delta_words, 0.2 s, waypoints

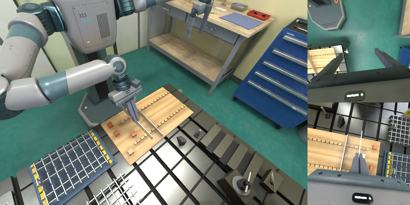R -42 542 341, 29 91 -30, -72 0 -69, 3. L 277 362 854, 0 100 0, 72 0 69, 128. Base. Camera 662, 6 77 63, 100 -8 0

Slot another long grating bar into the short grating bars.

R left 22 up 18 near 19 tipaway 1 ccw 8 tipleft 2 close 3 L right 0
